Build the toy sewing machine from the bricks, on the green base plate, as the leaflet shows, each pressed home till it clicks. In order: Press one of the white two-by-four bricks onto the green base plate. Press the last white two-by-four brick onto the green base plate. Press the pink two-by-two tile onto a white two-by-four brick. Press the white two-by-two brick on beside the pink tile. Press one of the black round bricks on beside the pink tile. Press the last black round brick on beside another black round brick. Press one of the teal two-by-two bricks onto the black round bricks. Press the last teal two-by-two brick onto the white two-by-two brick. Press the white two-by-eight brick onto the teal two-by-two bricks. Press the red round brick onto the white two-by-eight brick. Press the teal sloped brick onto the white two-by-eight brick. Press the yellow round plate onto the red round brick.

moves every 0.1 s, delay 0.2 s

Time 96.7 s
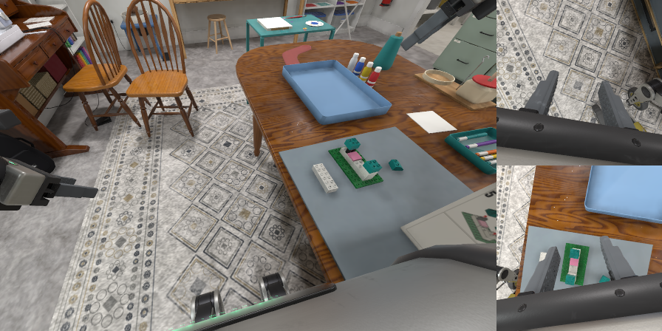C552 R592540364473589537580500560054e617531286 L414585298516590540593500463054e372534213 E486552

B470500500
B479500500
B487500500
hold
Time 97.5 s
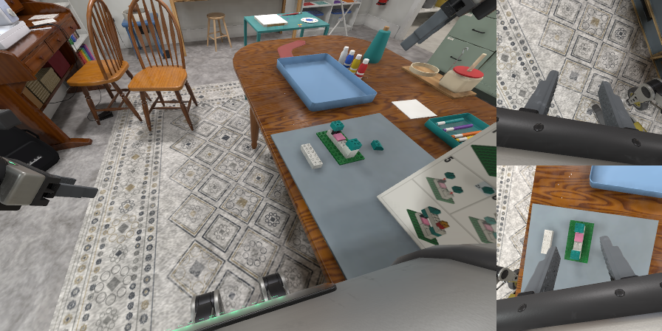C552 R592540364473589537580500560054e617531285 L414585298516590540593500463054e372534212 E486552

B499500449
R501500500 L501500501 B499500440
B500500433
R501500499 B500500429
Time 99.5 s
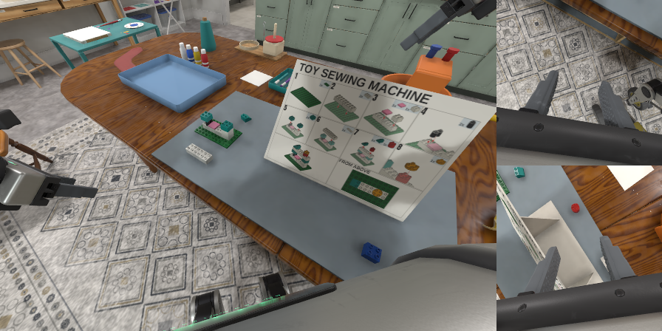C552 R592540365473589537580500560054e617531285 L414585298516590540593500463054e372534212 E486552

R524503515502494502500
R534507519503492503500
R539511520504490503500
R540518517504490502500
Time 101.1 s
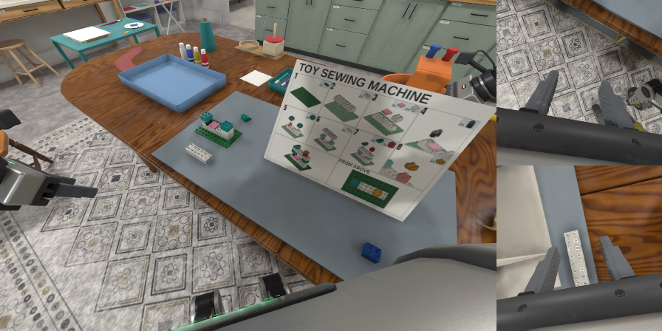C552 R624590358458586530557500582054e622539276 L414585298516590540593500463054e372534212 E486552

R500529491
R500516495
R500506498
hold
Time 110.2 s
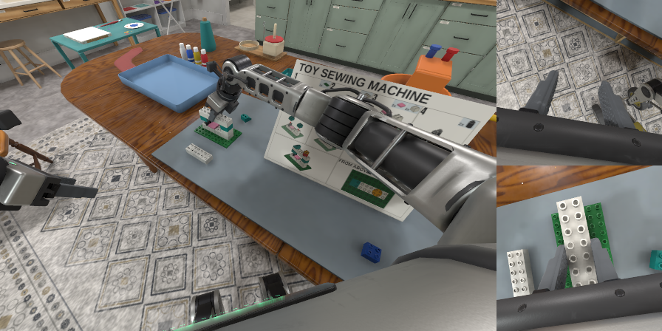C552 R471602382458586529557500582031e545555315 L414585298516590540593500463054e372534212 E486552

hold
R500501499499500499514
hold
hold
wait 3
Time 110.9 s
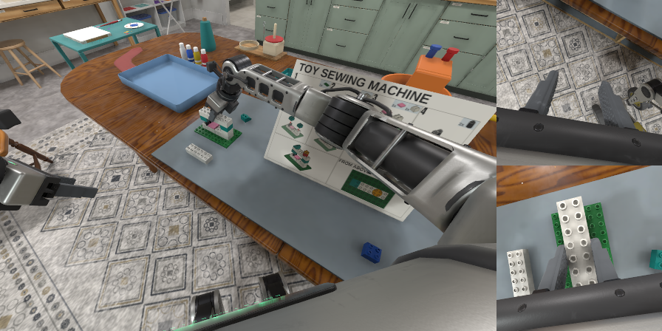C552 R471602382458586529557500582031e545555315 L414585298516590540593500463054e372534212 E486552

R500497500 L499500502
R501484501 L493500509503503499500
R503471501 L484501518506506498500
R509460502 L471504522506507497500
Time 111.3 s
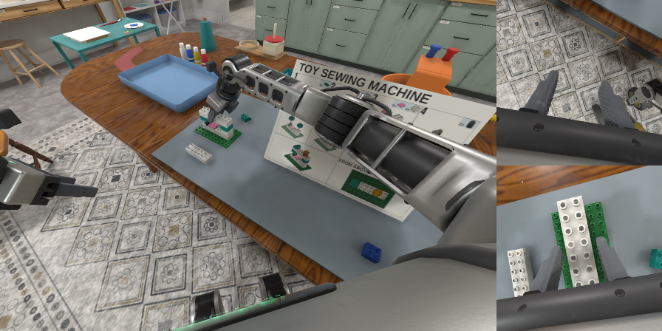C552 R471601381459587528556500583045e545555315 L413585299516590540593500463054e372534213 E486552

R516454504500500499509 L461507523505507497500
R524454507499500499500 L456508522504506498500
R531459508 L455509520503506499500
R535462508499500499500 L454509519502506500500
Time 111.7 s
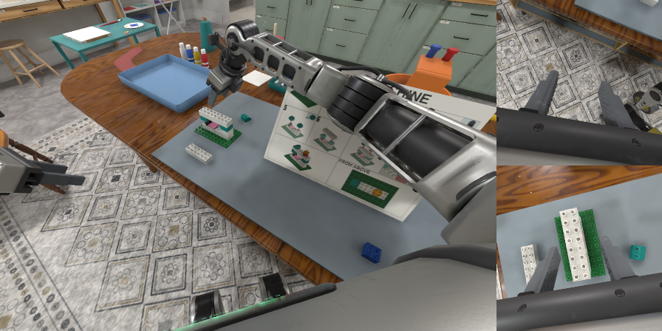C552 R477583383460587528557499582054e549548317 L399587309524586545588499453054e372535213 E486552

R537462509498500498500 L454510518502506500500
R536463509 L454510518502505499500
R536463509499500498500 L455510517502505500500
R537463509499500498500 L463508513501504500500
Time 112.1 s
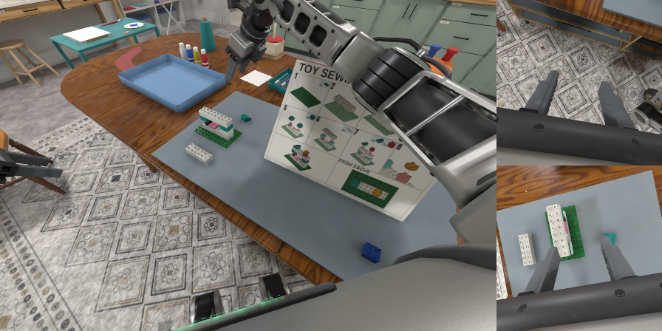C552 R493566387461588527557500582054e558539319 L379591317530584545584499445054e372540220 E486552

R537463508499500498500 L472506509501502500500
R537463508499500498500 L485503505500501501500
R535464508 L495501502
R529471507499500499500
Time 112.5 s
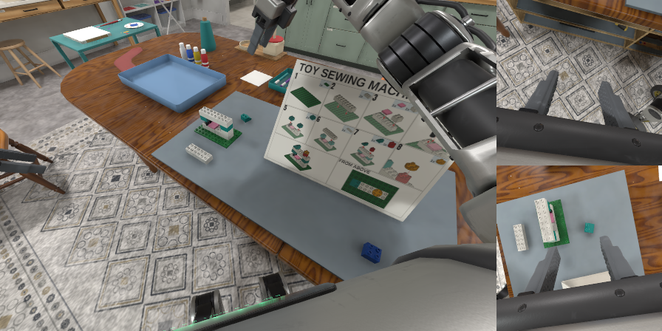C552 R509549390464590525557500582054e563529319 L364594322533583545581499441054e374545231 E486552

R521479505
R510489503499500499500
R503496501
R500500500
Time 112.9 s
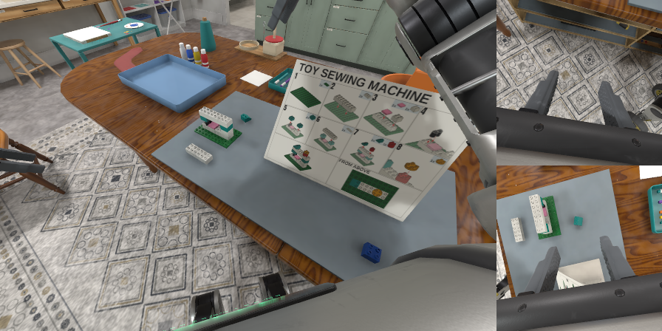C552 R520537393464590524556500583054e563519318 L364594323533583545581500441054e374545232 E486552

hold
hold
hold
B500500503
B500500511
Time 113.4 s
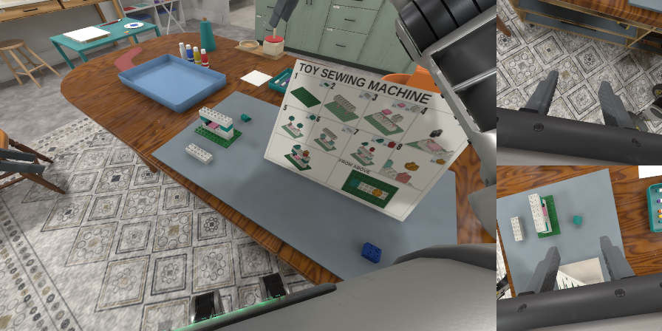C552 R520537393465591524556500583054e562518318 L364594323533583545581500441054e374545232 E486552

B500500523
R498500500 B500500536
L499500499 B500500547
B500500555
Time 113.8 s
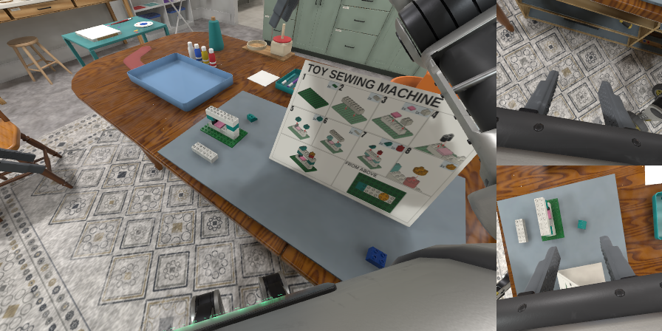C552 R520537393465591524556500583054e563518317 L364594323533583545581500441054e374545234 E486552

L499500499 B500500563
R499500500 B500500569
B500500573
L500500499 B500500575
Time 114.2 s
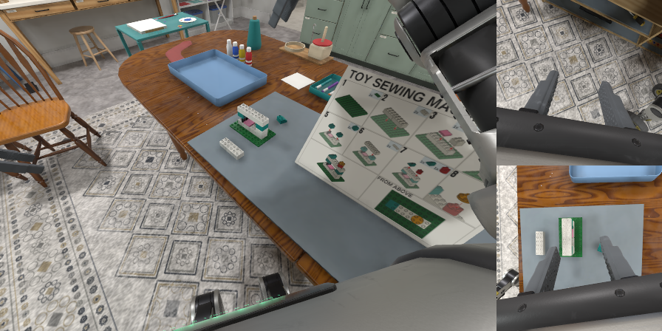C552 R520537393465591524556500583054e564518317 L364594322533583545581500441054e375545235 E486552

B500500574
B500500572
B500500568
B500500562
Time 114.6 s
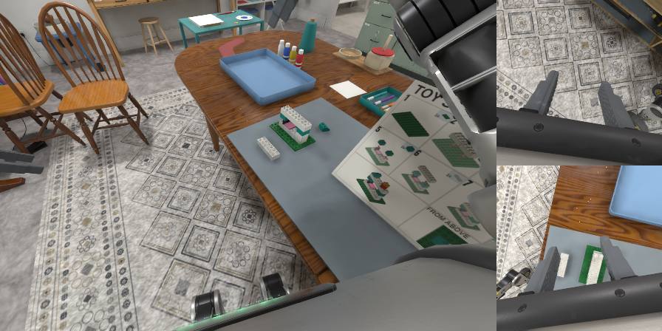C552 R520537393465591524556500583054e564518317 L364594322533583545581500441054e375545235 E486552

B500500554
R501500500 L501500501 B500500544
B500500533
R502500500 L501500501 B500500522
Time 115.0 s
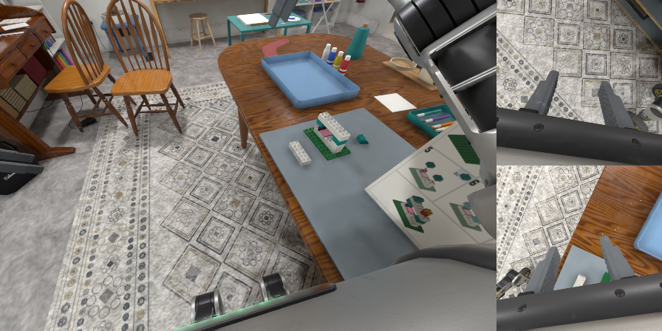C552 R520537393465591524556500583054e563518317 L364594322533583545581500441054e374545234 E486552

B500500510
R502500500 L501500502 B505500502
B515500499
L500501501500500500500 B528500500
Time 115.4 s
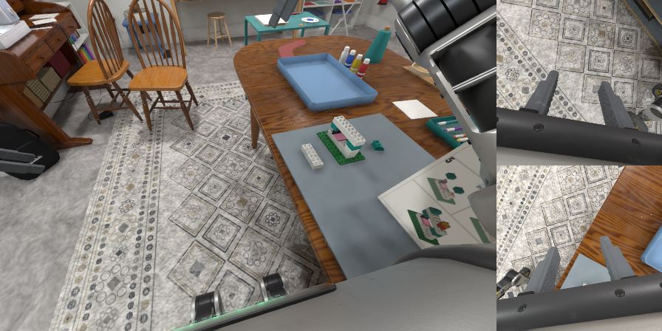C552 R520537393465591524556500583054e562518318 L364594323533583545581500441054e374545232 E486552

B540500501
B550500501
B556500500
B560500500
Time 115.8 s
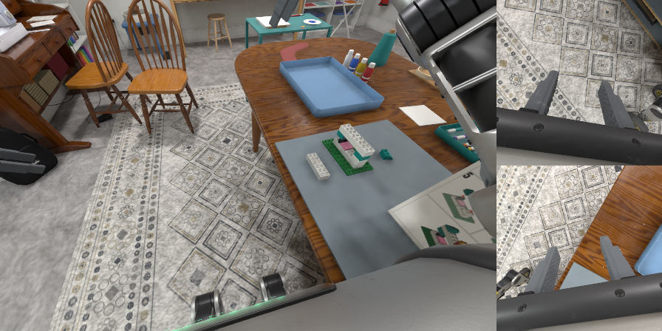C552 R521537393465590524556500583054e563518316 L364594323533583545581500441054e375545229 E486552

B562500500
B562500500
B558500500
B552500500
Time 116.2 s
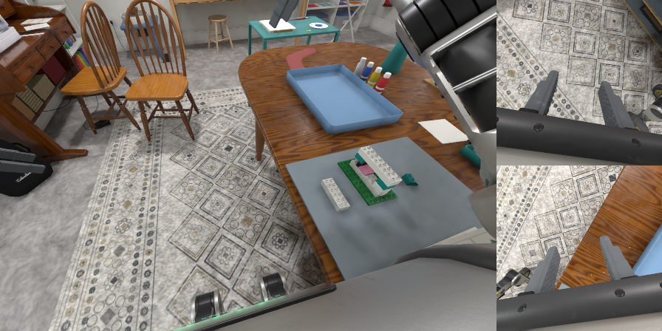C552 R521537393465591524556500583054e563518315 L364594323533583545581500441054e375545228 E486552

B543500500
B532500500
B521500500
B509500500
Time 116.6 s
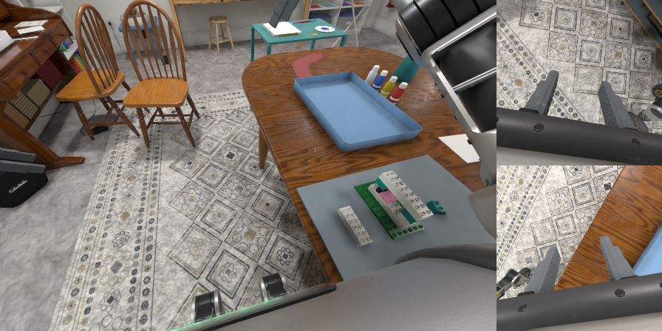C552 R521537393465591524556500583054e563518316 L364594322533583545581500441054e375545230 E486552

B501500498
B499500494
B499500489
B500500484
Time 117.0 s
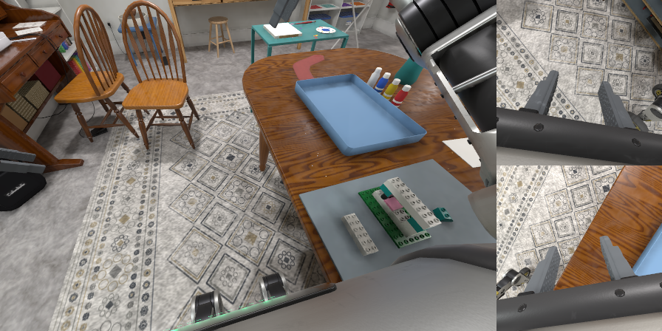C552 R521537393465591524556500583054e562518319 L364594323533583545581500441054e374545232 E486552

B501500479
R501500500 L501500501 B501500474
B500500470
B500500465
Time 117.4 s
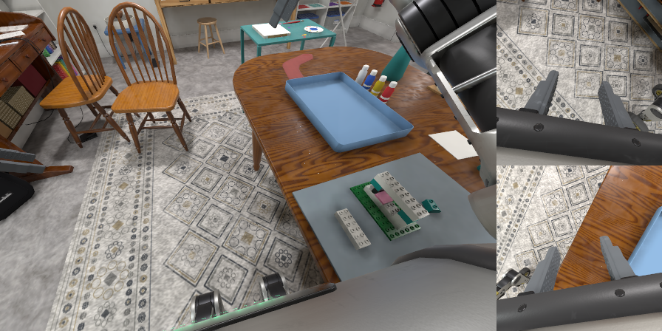C552 R521537393465591524556500583054e561518319 L364594323533583545581500441054e374545230 E486552

B500500461
B500500457
R501500500 B500500453
B500500448
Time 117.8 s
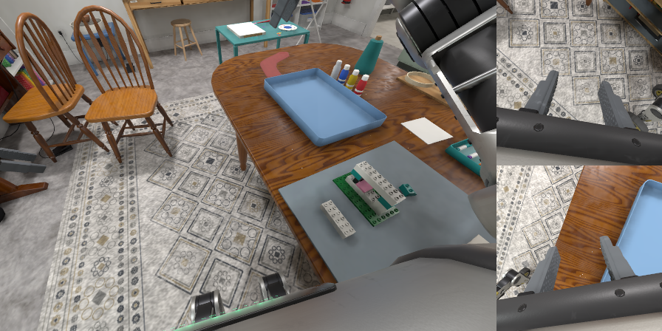C552 R521537393465591524556500583054e561518319 L364594323533583545581500441054e374545230 E486552

B500500444
L501500501 B500500441
B500500438
B500500435
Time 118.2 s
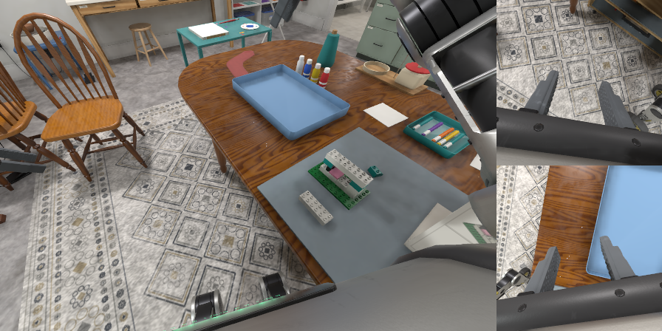C552 R521537393465591524557500583054e560518320 L364594323533583545581500441054e374545229 E486552

B500500432
B500500429
R501500500 B500500426
B500500424
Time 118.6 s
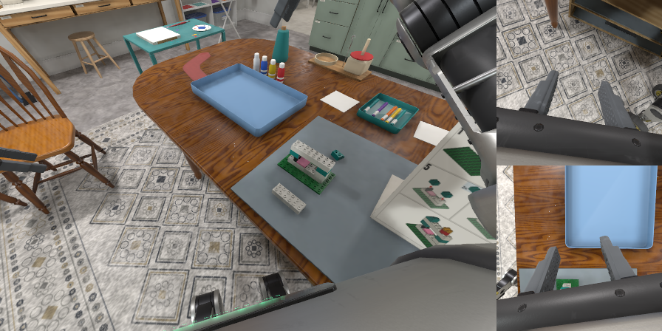C552 R521537393465590524556500583054e560518320 L364594323533583545581500441054e374545228 E486552

B500500422
B500500420
B500500418
B500500417
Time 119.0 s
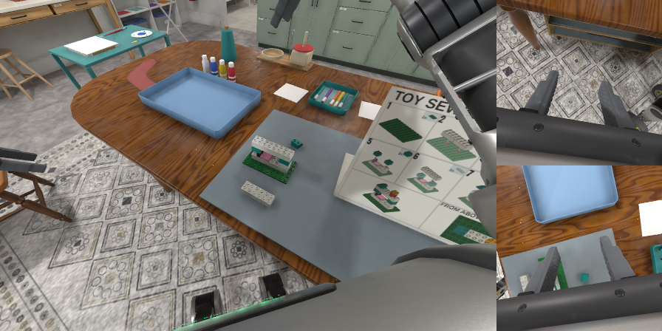C552 R521537393465590524556500583054e559518320 L364594323533583545581500441054e374545228 E486552

B500500417
B500500416
B500500415
B500500415
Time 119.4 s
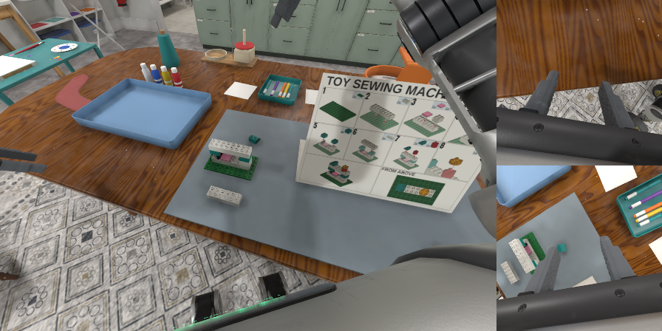C552 R521537393465590524556500583054e559518320 L364594323533583545581500441054e374545228 E486552

B500500416
B500500416
B500500416
B500500417
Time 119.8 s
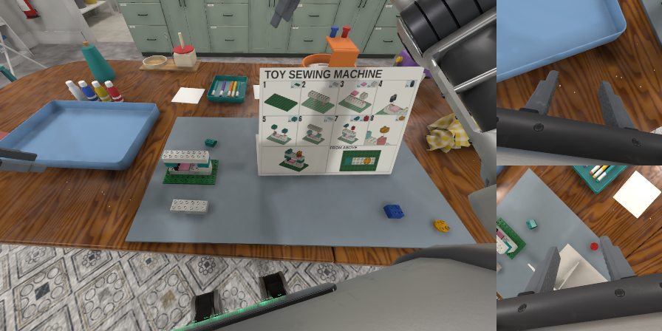C552 R521537393465590524556500583054e559518320 L364594323533583545581500441054e374545228 E486552

B500500419
B500500421
B500500422
B500500424
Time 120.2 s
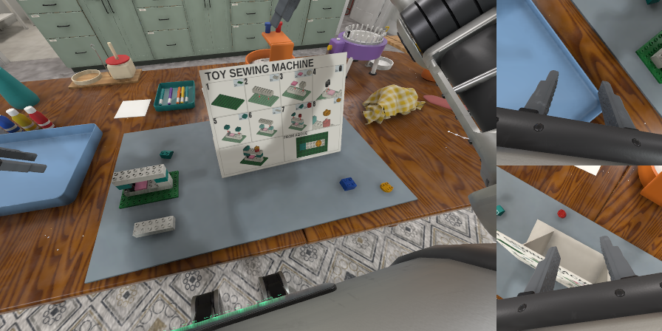C552 R521537393465590524556500583054e559518320 L364594323533583545581500441054e374545228 E486552

B500500426
B500500429
B500500432
B500500435
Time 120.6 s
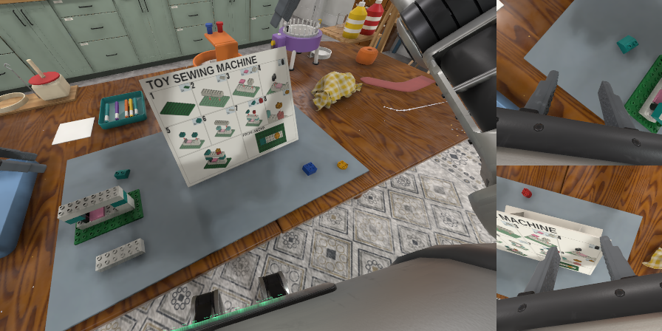C552 R521537393465590524556500583054e560518320 L364594323533583545581500441054e374545229 E486552

B500500438
R499500500 B500500441
B500500445
B500500449
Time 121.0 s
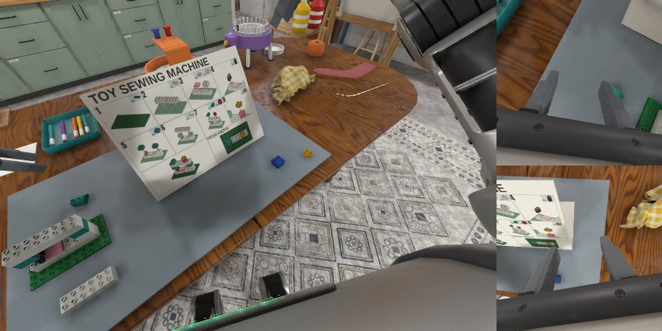C552 R521537393465590524556500583054e560518320 L364594323533583545581500441054e374545229 E486552

B500500453
B500500456
L499500499 B500500461
B500500466
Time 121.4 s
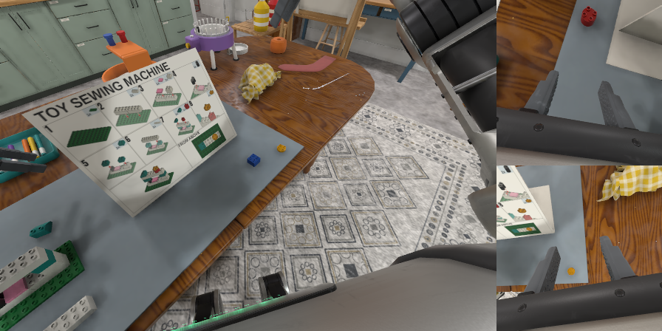C552 R521537393465590524556500583054e561518319 L364594323533583545581500441054e374545230 E486552

R499500500 B500500470
B500500474
B500500479
B500500484
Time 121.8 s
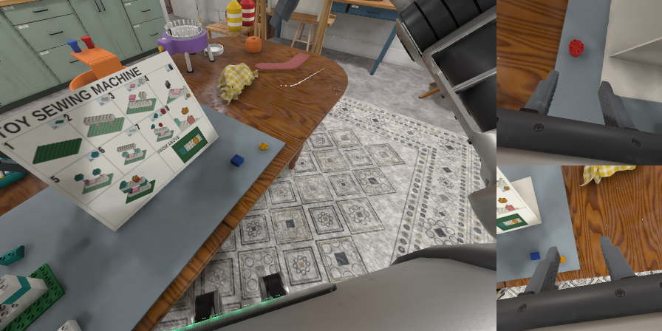C552 R521537393465590524556500583054e561518319 L364594323533583545581500441054e374545231 E486552

R499500500 L499500499 B500500489
B500500494
hold
hold
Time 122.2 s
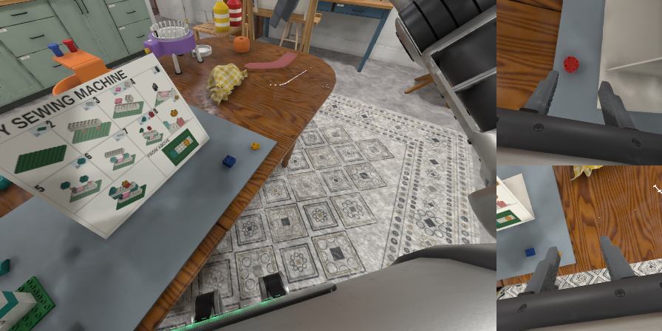C552 R521537393465590524556500583054e562518318 L364594323533583545581500441054e374545232 E486552

L499504503496500503500
L500508509493501505500
L505512520493499505500
L510515527495497504500
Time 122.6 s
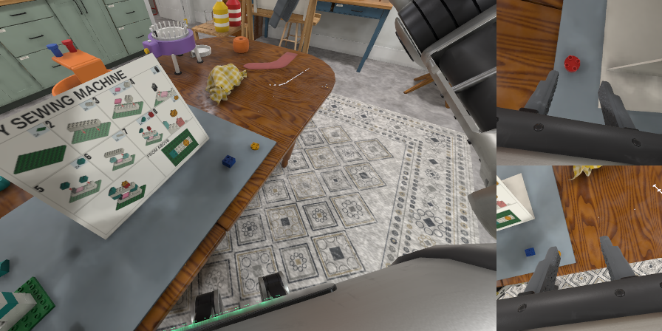C552 R521537393465591524556500583054e562518319 L364596324531586541581500441054e375545233 E486552

L509518522498497502500
L506520512500498500500
L502514504
hold
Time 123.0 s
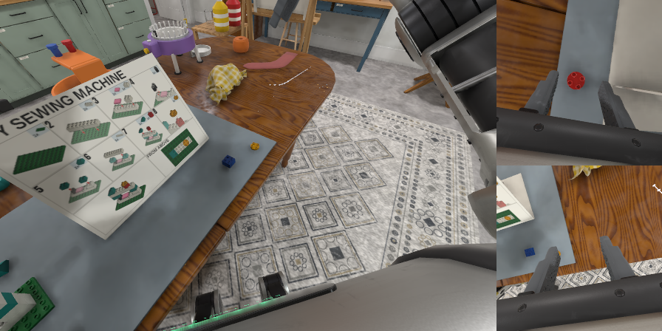C552 R521537393465591524556500583054e562518318 L367603333526589537582500443054e378548245 E486552

L500500500
hold
hold
L500512499
L500523498500499500500
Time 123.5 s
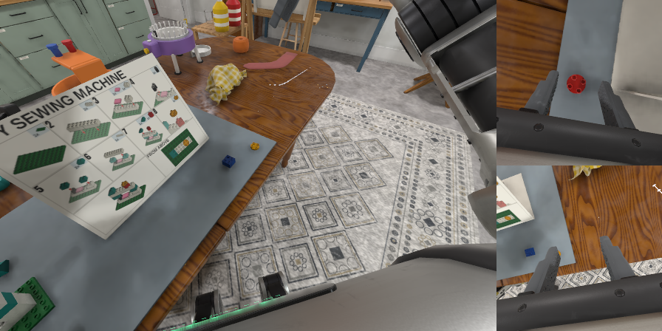C552 R521537393465591524556500583054e562518318 L368605334526589538583500444054e380549246 E486552

L500525499
L499520500
L500514500
L500509500500500500460
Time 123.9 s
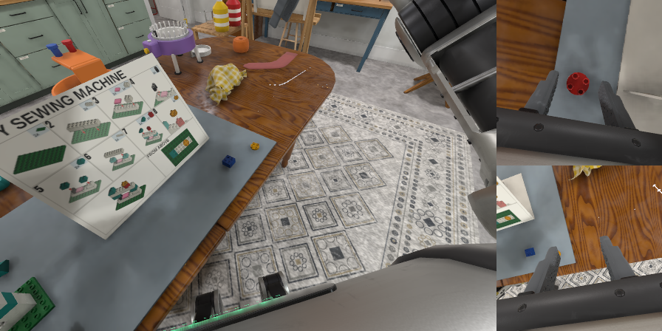C552 R521537393465591524556500583054e562518318 L368614333526589538583500444054e381552246 E486552

L500505500500500500460
L500502500500500500466
L500502500
hold
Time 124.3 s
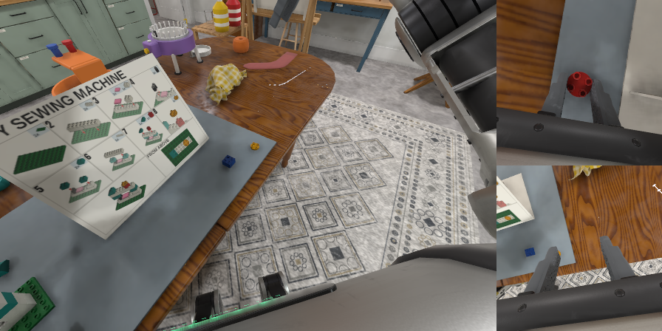C552 R521537393465591524556500583054e562518318 L367617333526589538583500444030e382554248 E486552

hold
L499488498
L497473495499500501500
L492462488498498502500
L488459480497497502500
L482465470495497502500
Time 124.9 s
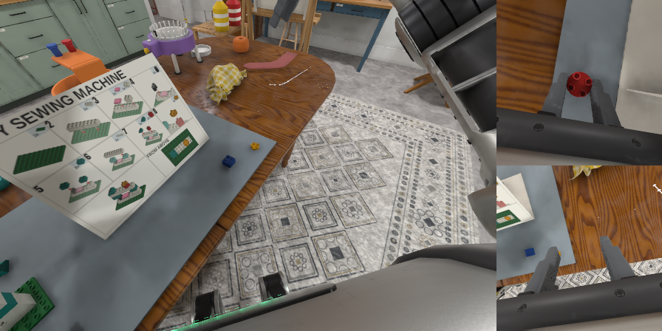C552 R521537393465591524556500583054e562518318 L367611332525589537583500444030e380552245 E486552

L478472462494496503500
L481476457494494503500
L487477455494493503500
L496476455494493502500
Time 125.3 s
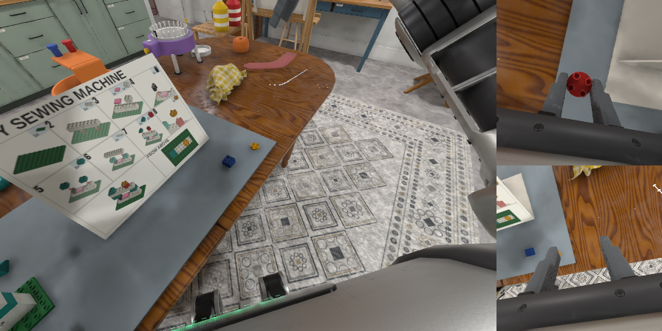C552 R521537393465591524556500583054e562518318 L359596319519593533586500449030e374543234 E486552

L505474457496493501500
L514474458497492501500
L520475460498492500500
L524478461499493499500
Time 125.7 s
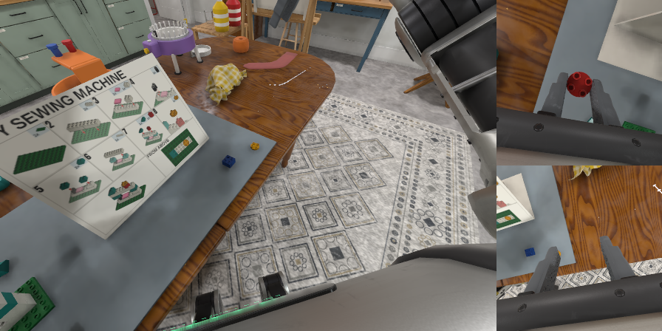C552 R521537393465591524556500583054e562518318 L357585300512595527591501459030e372535216 E486552

L526482460501494499500
L526489457502495499500e519475451
L525497456503497498500e525478449
L524506457505499497500e530480451
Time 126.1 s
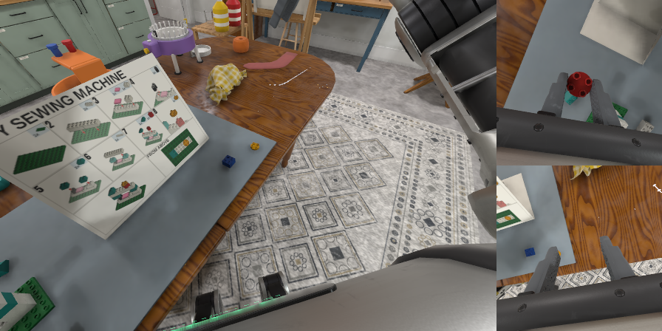C552 R521537393465591524556500583054e562518318 L367575282508596528595501470030e376523196 E486552

L522514457506500497500e534484454
L520520459507501497500
L519525462507503497500
L516528468506503498500
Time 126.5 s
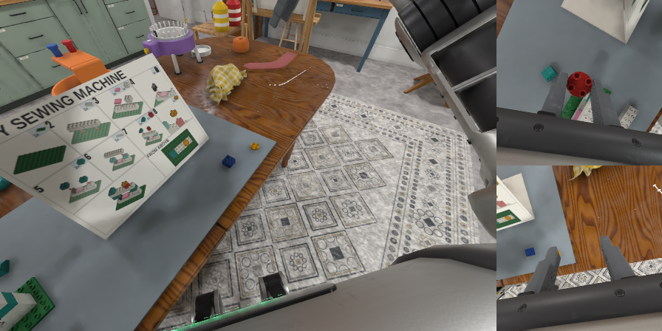C552 R521537393465591524556500583054e562518318 L377577262509593534596501473030e388515174 E486552

L512529475504501499500
L507525484502501499500
L503518493
L500509498500500500500
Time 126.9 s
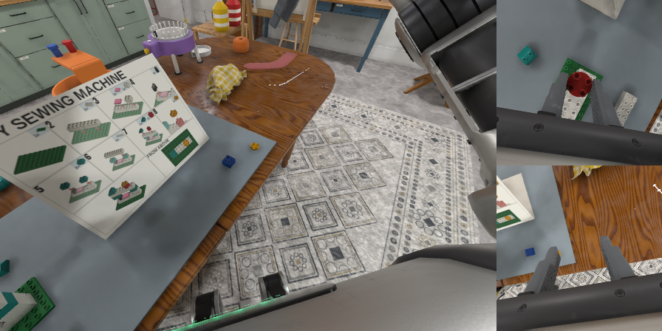C552 R521537393465591524556500583054e562518318 L384589248513589543595500470030e401513162 E486552

L500503500
L500501500
hold
hold
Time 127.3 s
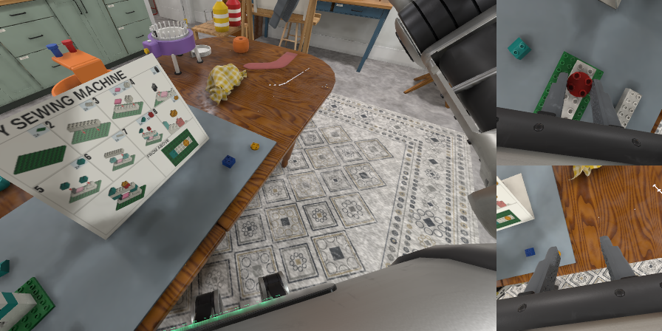C552 R521537393465591524556500583054e562518318 L385594246514589543595500469030e401514162 E486552

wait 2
L499501499
L499502499
L500504500e500504498
L500506500
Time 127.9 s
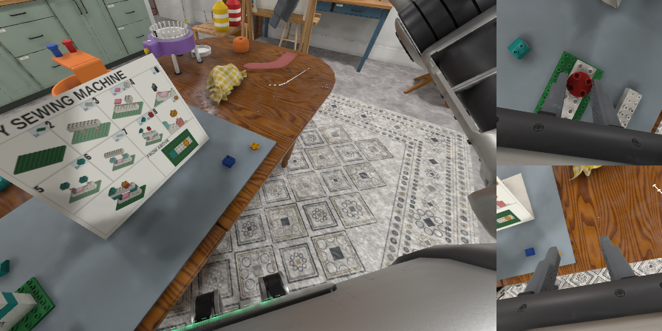C552 R521537393465591524556500583054e562518318 L385595246514589543595500469030e401514162 E486552

L500507500
L500509500
L500510499
L500509499498500500500
